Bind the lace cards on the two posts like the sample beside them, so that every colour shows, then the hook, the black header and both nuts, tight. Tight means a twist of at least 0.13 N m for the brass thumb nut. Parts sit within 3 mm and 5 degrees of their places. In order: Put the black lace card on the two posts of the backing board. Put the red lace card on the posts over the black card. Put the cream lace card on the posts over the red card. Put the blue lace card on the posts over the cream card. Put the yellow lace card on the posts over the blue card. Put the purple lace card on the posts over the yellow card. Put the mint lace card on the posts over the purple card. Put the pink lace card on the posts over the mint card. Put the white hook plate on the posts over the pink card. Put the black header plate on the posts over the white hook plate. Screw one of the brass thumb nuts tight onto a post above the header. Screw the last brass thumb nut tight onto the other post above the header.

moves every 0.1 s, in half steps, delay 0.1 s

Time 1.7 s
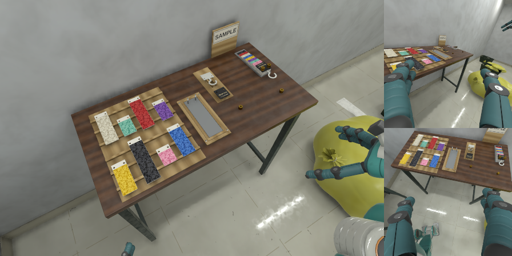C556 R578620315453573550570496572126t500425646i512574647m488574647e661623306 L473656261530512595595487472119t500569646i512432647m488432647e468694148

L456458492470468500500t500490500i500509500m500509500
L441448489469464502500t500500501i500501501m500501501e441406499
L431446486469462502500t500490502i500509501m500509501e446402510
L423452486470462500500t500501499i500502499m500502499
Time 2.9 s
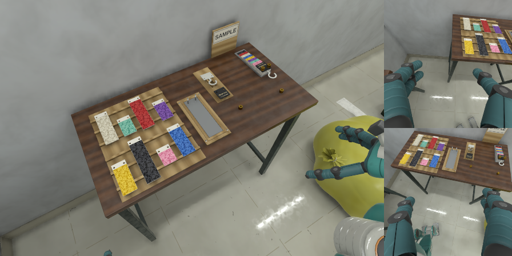C556 R578620315453573550570496572126t500425646i512574647m488574647e661623306 L436650256458564565584499555099t500559645i512443647m488443647e447653156

L502506501497496500500
hold
hold
hold
B505498497
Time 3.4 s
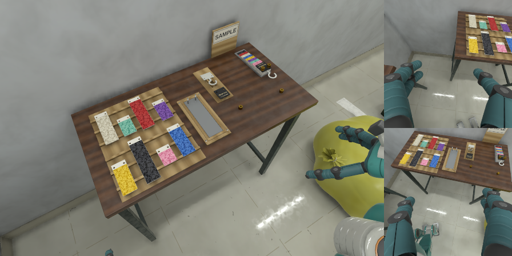C556 R578620315453573550570496572126t500425646i512574647m488574647e661623306 L436651256457565563583500556100t500559645i512442647m488442647e447652157

B513494492
B521490486
B530486481
B538482475
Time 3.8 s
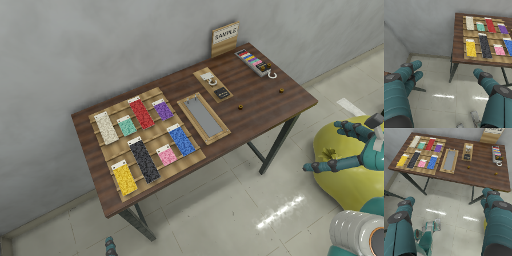C556 R577620322455572552572496569126t500425646i512574647m488574647e660623311 L434651269459564565585500553100t500559645i512442647m488442647e440652170

B545479471
B550476467
B555473465
B558471462
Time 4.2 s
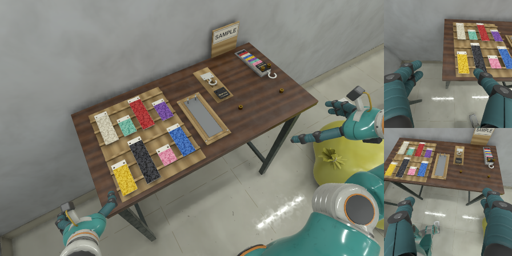C556 R576620342460573556579496562126t500425646i512574647m488574647e658623323 L428651303466564569590500545100t500559645i512442647m488442647e425652204

B560470460
B561470460
B561470461
L501500498 B559471462
